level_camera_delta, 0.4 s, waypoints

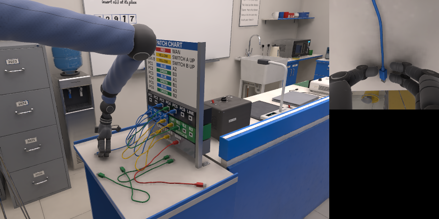R -352 657 1147, -22 97 -5, 40 5 -92, 24, tips 0 -24 159, 15 22 159, -15 23 160. Base. Camera 1464, -1 34 94, 100 2 0

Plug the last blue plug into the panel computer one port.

R502497491500492500501i500501501m500500500 B500500500
